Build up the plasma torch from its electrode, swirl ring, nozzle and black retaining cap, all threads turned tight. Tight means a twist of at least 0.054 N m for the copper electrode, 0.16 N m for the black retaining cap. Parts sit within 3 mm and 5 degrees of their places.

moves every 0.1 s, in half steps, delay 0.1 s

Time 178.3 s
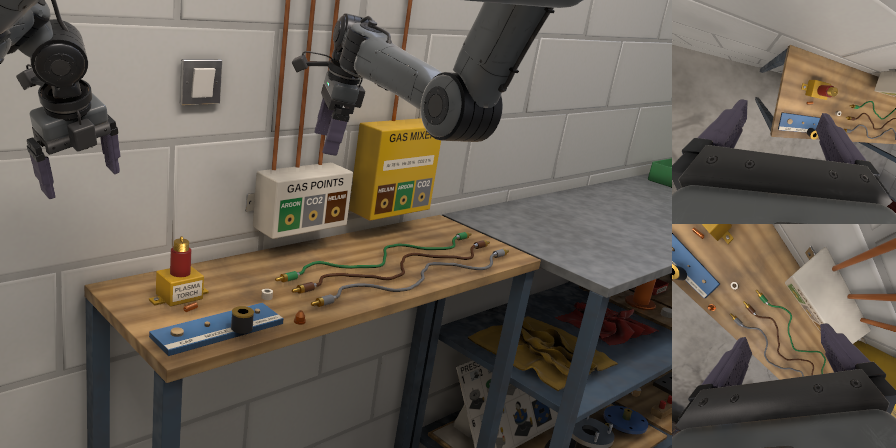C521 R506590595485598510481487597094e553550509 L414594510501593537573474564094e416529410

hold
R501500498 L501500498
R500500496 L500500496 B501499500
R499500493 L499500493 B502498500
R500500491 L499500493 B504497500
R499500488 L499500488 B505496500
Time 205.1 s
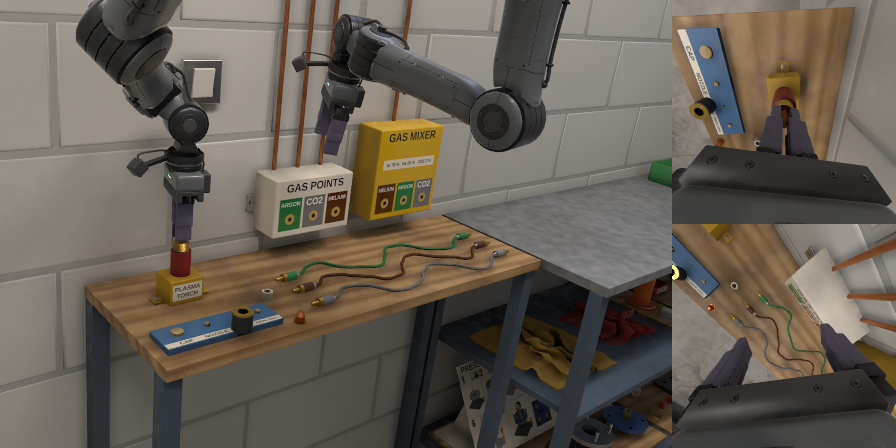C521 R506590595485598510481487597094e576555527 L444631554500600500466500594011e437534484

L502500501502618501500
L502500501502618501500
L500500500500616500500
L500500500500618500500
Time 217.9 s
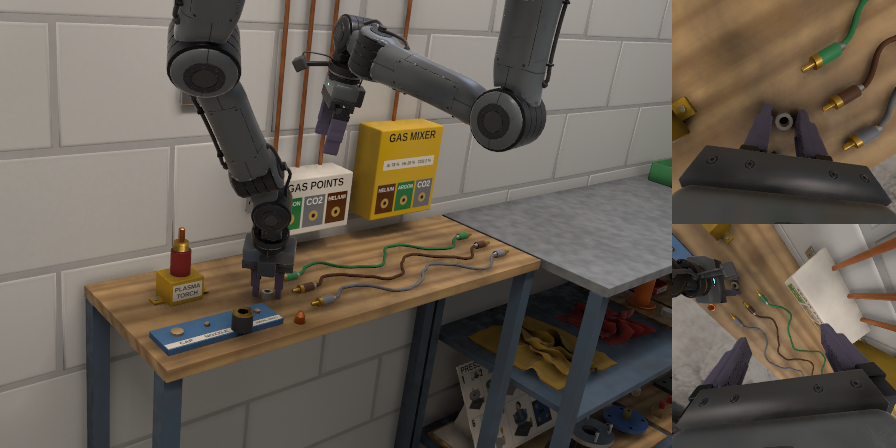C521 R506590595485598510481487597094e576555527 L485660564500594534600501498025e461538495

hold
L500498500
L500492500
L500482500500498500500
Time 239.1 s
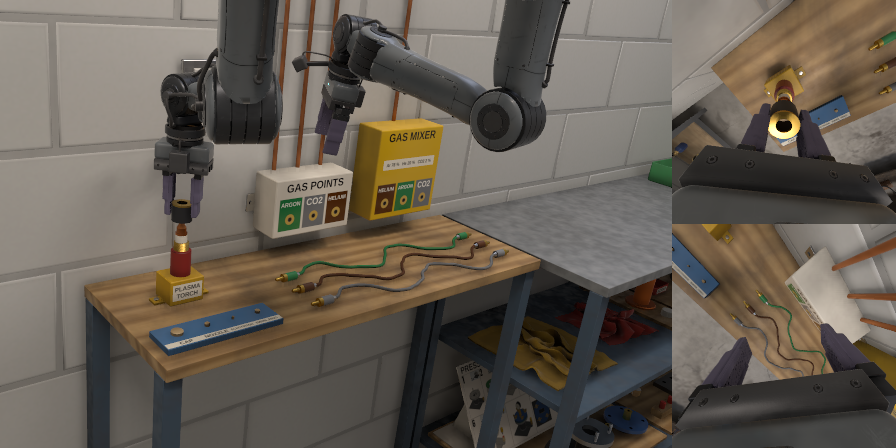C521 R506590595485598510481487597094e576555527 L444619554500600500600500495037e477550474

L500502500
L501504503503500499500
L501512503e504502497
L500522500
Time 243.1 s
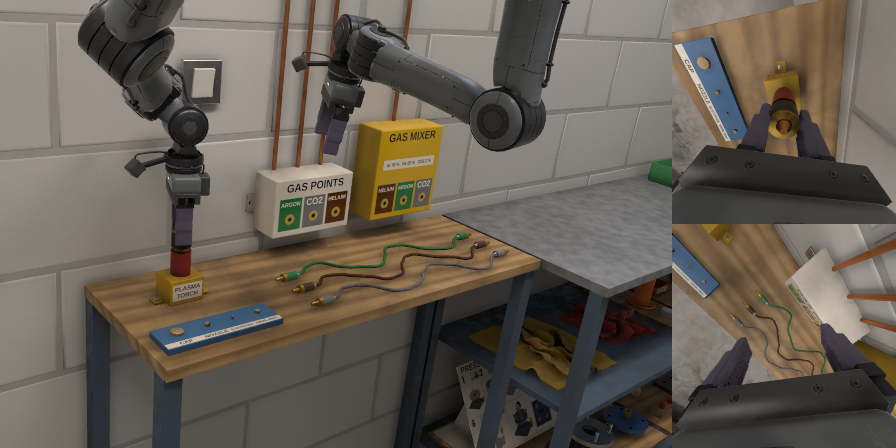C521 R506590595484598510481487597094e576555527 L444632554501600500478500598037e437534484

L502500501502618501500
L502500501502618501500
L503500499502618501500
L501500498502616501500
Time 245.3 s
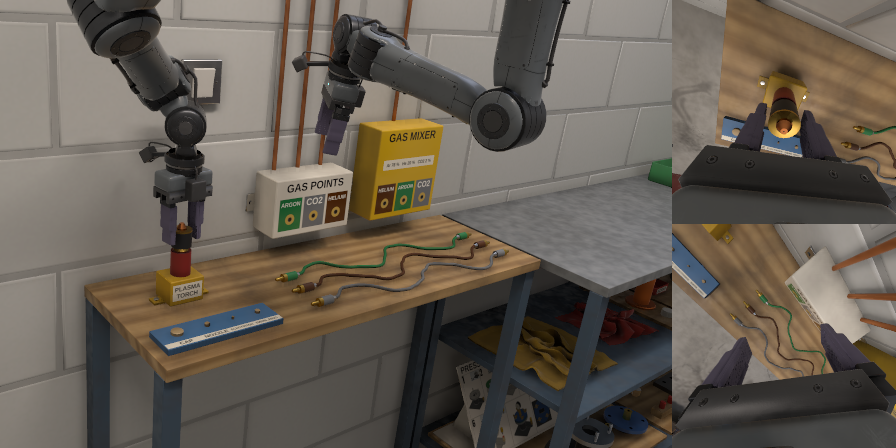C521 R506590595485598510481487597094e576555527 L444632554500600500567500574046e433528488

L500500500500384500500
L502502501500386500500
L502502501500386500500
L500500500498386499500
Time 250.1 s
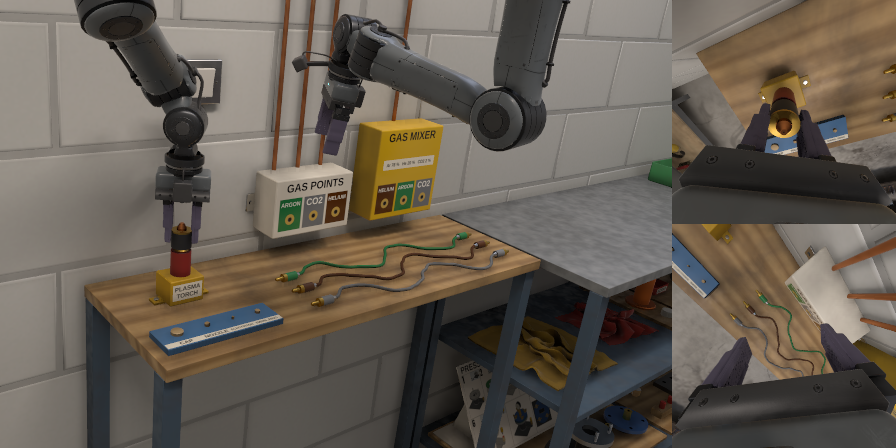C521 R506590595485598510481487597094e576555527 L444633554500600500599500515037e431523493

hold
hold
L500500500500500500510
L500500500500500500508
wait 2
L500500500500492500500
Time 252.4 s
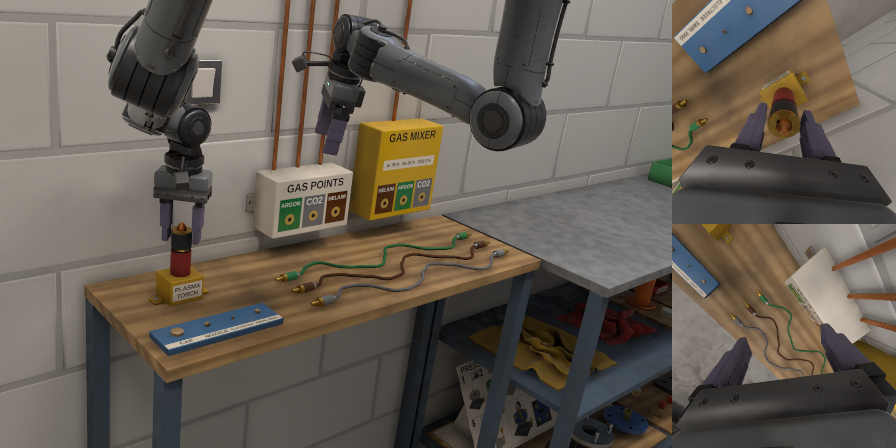C521 R506590595485598510481487597094e576555527 L444633554500600500400500493045e449544476

L501498503500384500500
L500500500500384500500
L500500500500384500500
L500500500502390501482
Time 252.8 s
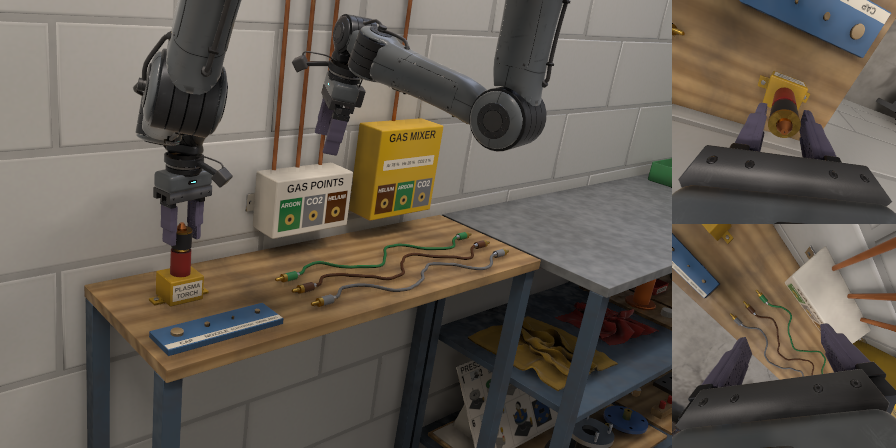C521 R506590595485598510481487597094e576555527 L444633554501600500443500418045e460549472

L500500500501432503500
L500500500499478502500
hold
hold
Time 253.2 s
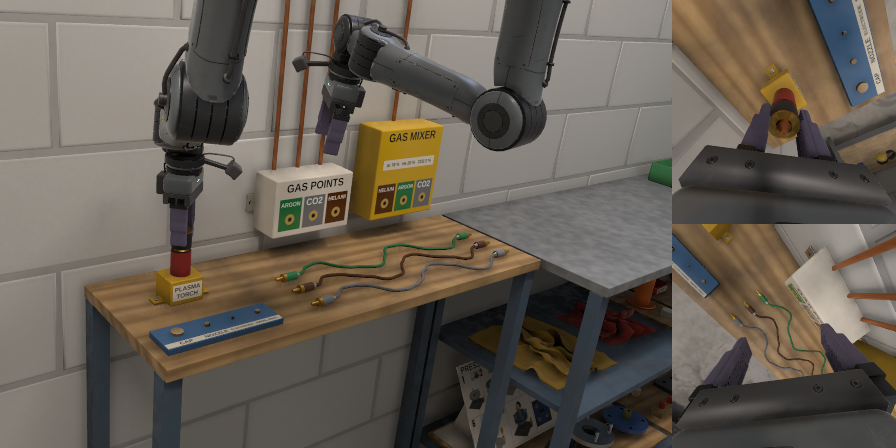C521 R506590595485598510481487597094e576555527 L445633554500600501493501400037e466550471

L498500499500502500500
L498500499500510500500
L498500499500550500500
L498500499500594500500e460492505
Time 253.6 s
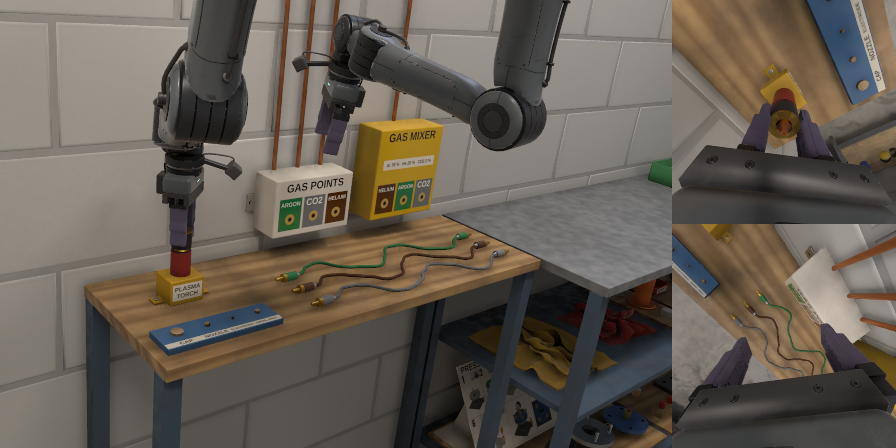C521 R506590595485598510481487597094e576555527 L445633554500600500485500401036e466550471

L499500502502616501500
L499500502501620503500
L499500502502620501500
L499500502502620501500
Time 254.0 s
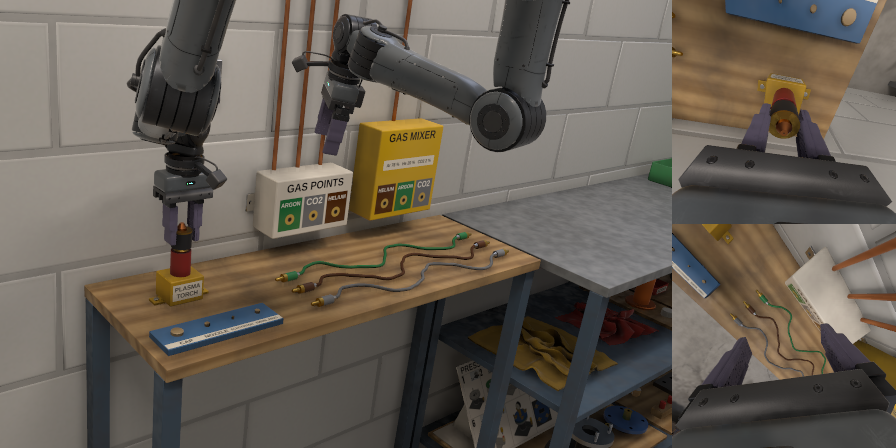C521 R506590595485598510481487597094e576555527 L445633554500600500423500437036e457548473

L499500502502620501500
L499500502502620501500
L501500503502620501500
L501500503502620501500
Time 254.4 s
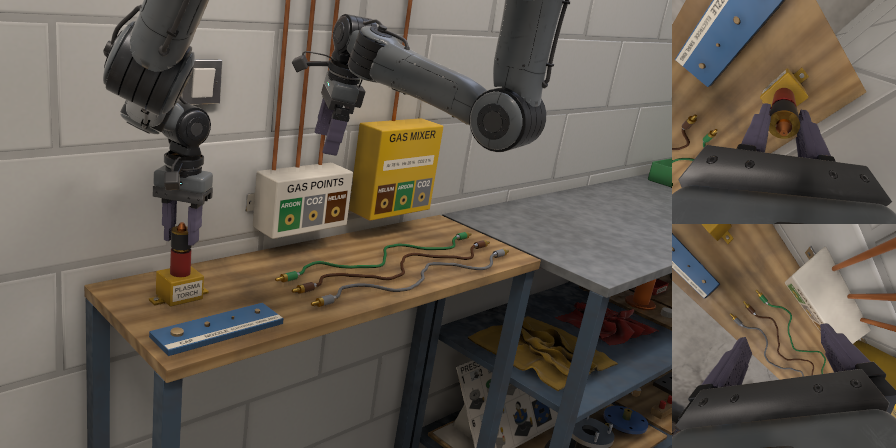C521 R506590595485598510481487597094e576555527 L444633554500600500405500532036e447542478

L502500501502620501500
L502500501502620501500
L502500501502620501500
L502500501502618501500
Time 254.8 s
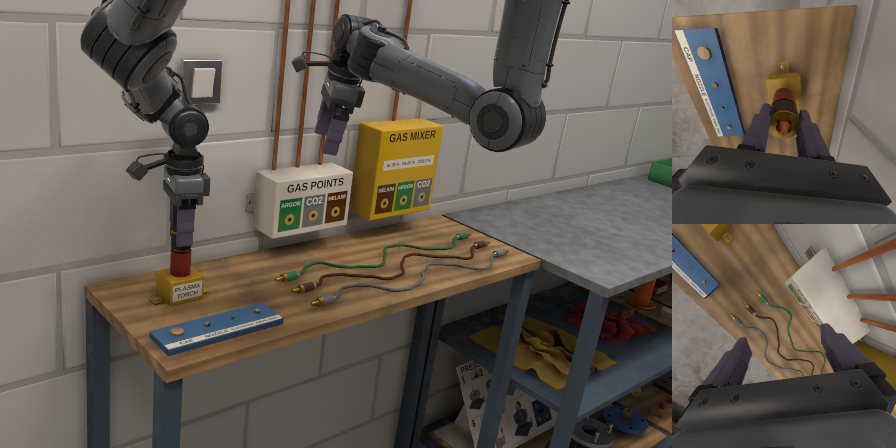C521 R506590595484598510481487597094e576555527 L444633554500600500467500594036e439536483

L502500501502618501500
L502500501502618501500
L502500501502618501500
L503500499502618501500
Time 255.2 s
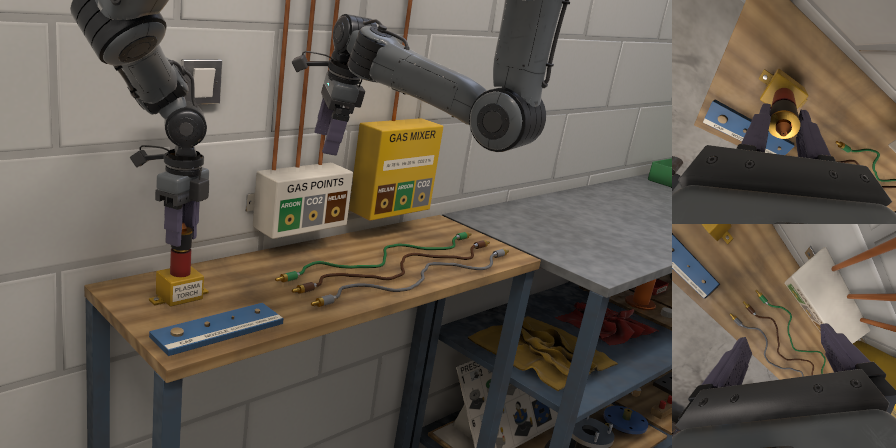C521 R506590595485598510481487597094e576555527 L444633554500600500553500585036e434530488

L503500499502618501500
L501500498502610501500
L501500498500568500500
L501500498500524500500
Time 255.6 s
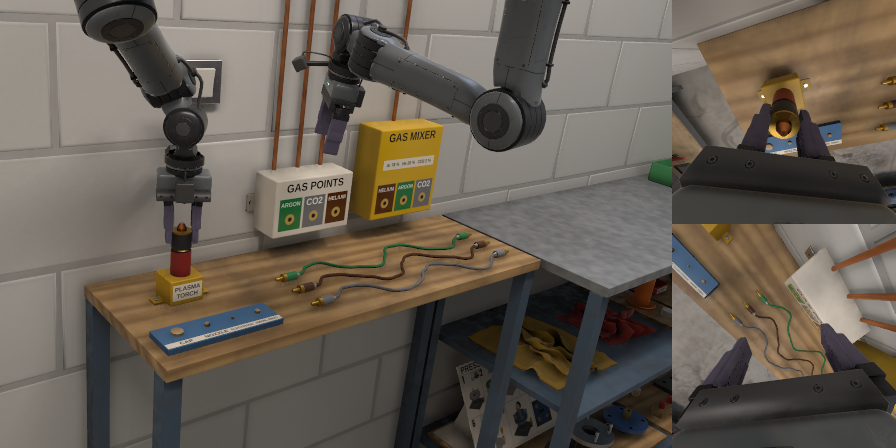C521 R506590595485598510481487597094e576555527 L444633554500600500598500518036e431524492

hold
hold
L501500498500498500510
L501500498500498500509
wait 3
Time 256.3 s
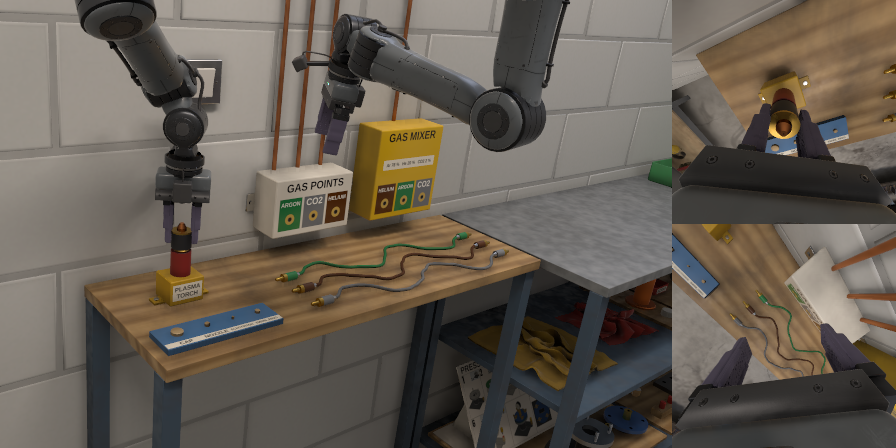C521 R506590595485598510481487597094e576555527 L444633554500600500599500514036e431523493

hold
L499500502500492500500
L499500502500452500500
L500500500500408500500
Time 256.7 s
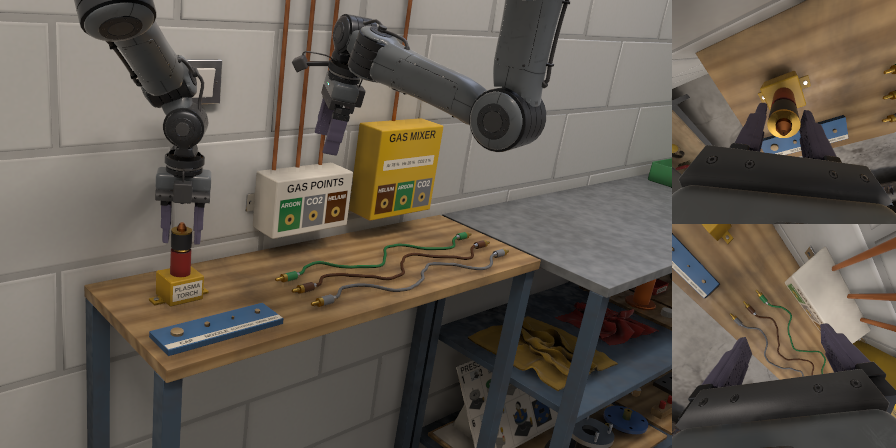C521 R506590595485598510481487597094e576555527 L444633554500600500599500516045e431523493

L501500498501388498500
L500500500500386500500
L498500499500386500500
L500500500500386500500
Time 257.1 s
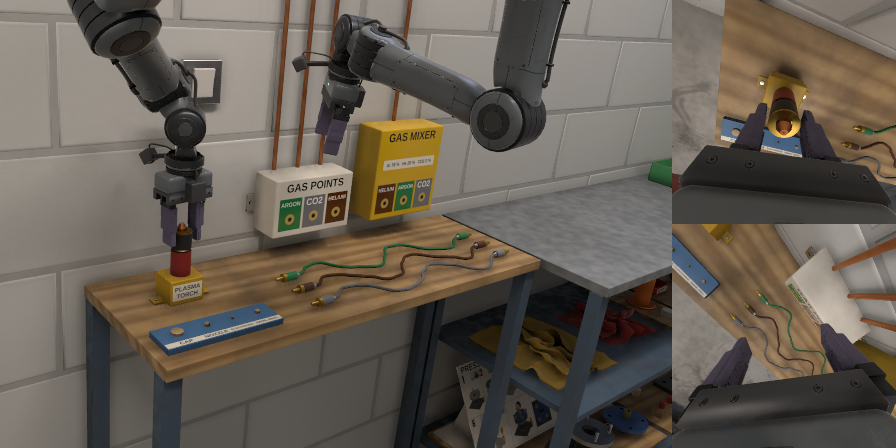C521 R506590595485598510481487597094e576555527 L445633554500600501568499574045e433528489

L498500499500386500500
L499500502500386500500
L502502501500386500500
L502502501500386500500
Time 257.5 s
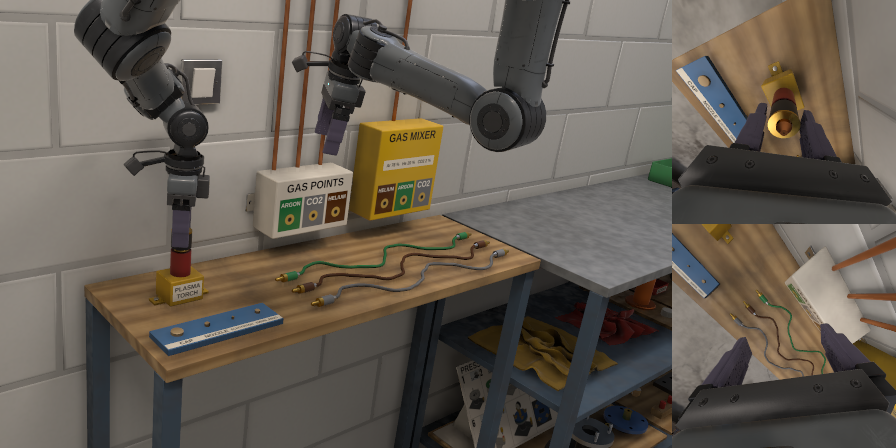C521 R506590595485598510481487597094e576555527 L444633554500600500476500597045e437534484

L502500501500388500500
L500500500500388500500
L500500500500386500500
L500500500500386500500
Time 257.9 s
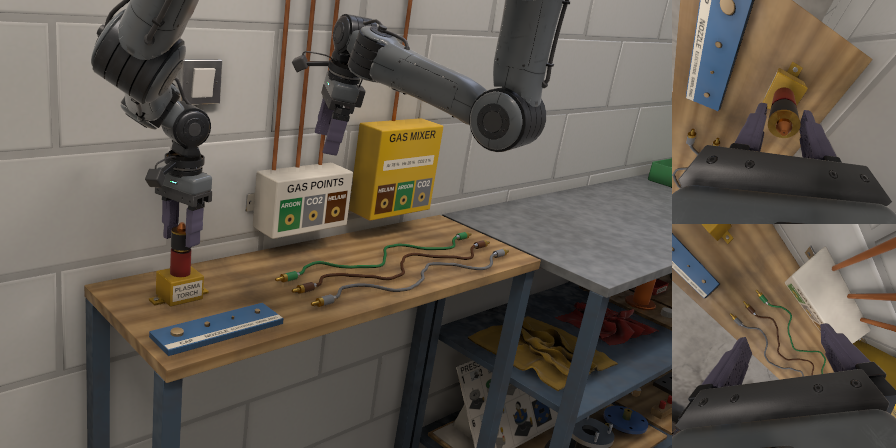C521 R506590595485598510481487597094e576555527 L444633554500600500411500545045e444540480

L500500500500388500500
L500500500500388500500
L500500500500386500500
L500500500502386501500
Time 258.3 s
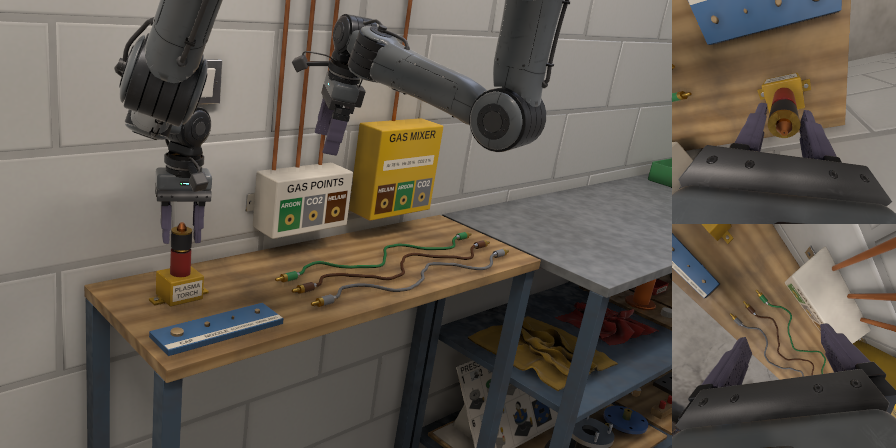C521 R506590595485598510481487597094e576555527 L444633554500600500408500461045e453546475

L500500500502388501500
L500500500500388500500
L501500503500388500500
L501500503500396500482
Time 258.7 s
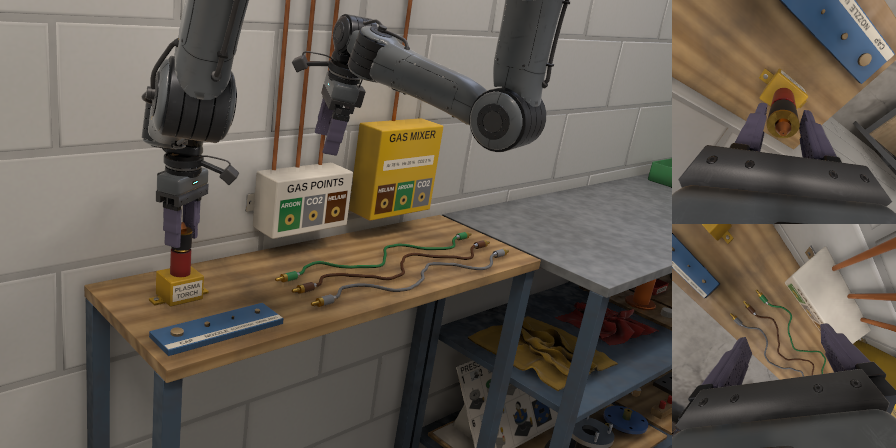C521 R506590595485598510481487597094e576555527 L444633554501600500471501404045e463550471

L500500500499436502500
L500500500499478502500
hold
hold
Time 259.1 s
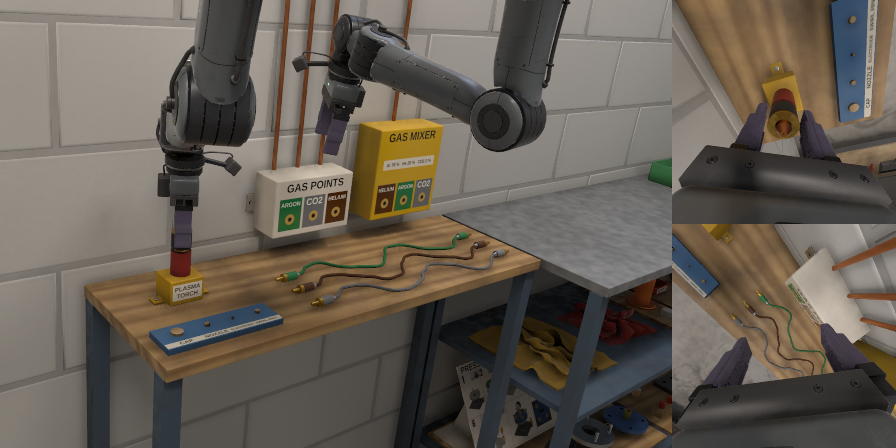C521 R506590595485598510481487597094e576555527 L445633554500600500521500402045e468551471

hold
hold
hold
hold
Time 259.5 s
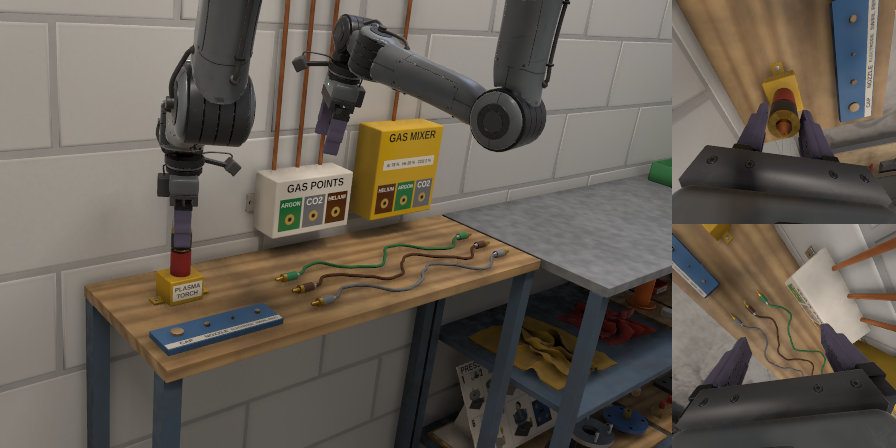C521 R506590595485598510481487597094e576555527 L445633554500600500521500402037e468551471

hold
L500500500500508500500
L500500500502548501500
L500500500502592501500e464494501
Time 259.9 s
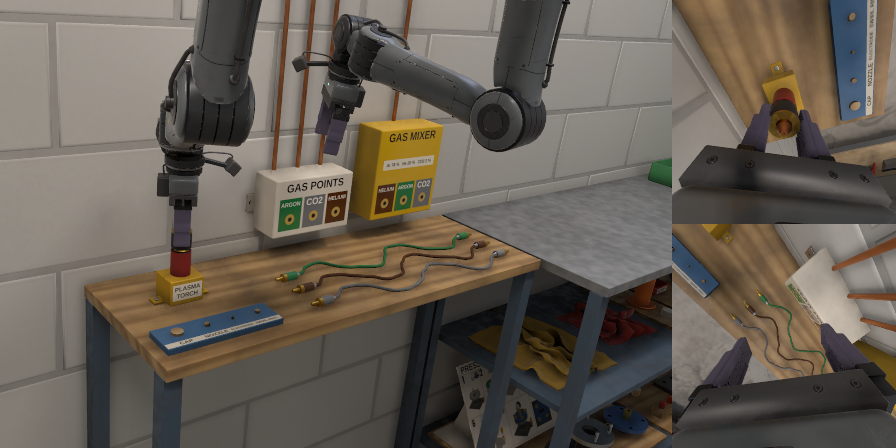C521 R506590595485598510481487597094e576555527 L445633554500600500514500401037e468551471

L500500500500612500500
L500500500500614500500
L500500500502614501500
L500500500502616501500
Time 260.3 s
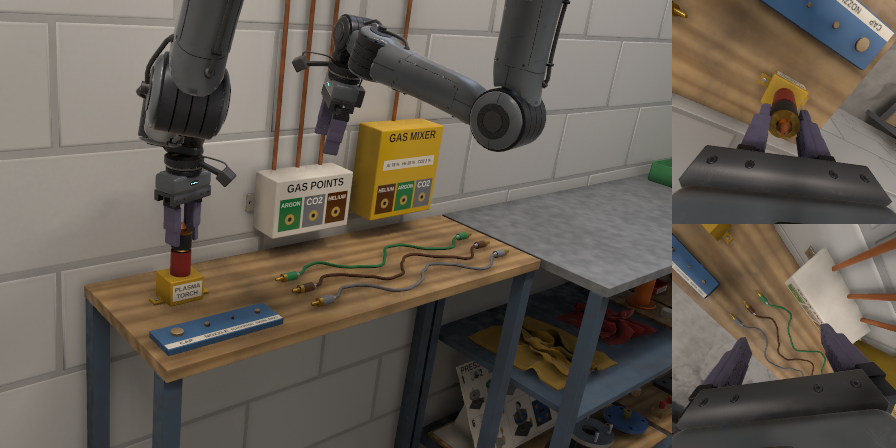C521 R506590595485598510481487597094e576555527 L445633554501600500437500422037e460549472

L499500502502616501500
L499500502502616501500
L500500500502616501500
L500500500502614501500
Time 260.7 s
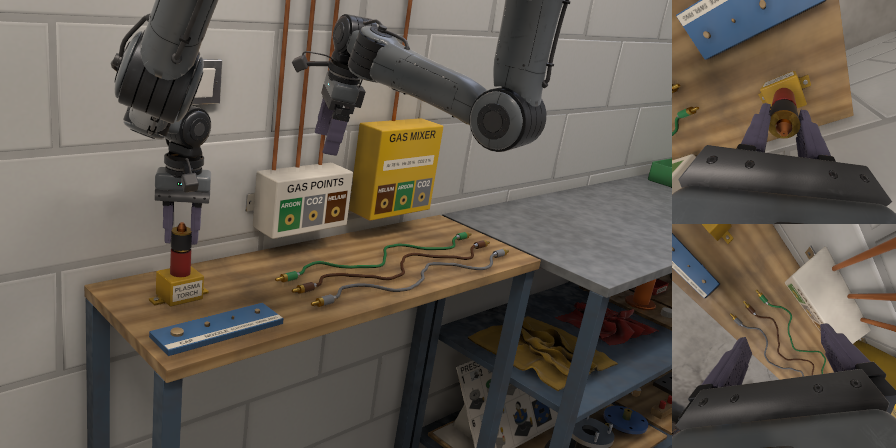C521 R506590595485598510481487597094e576555527 L444633554500600500400500499037e450544476

L500500500500614500500
L500500500499616502500
L500500500501614503500
L500500500501614503500
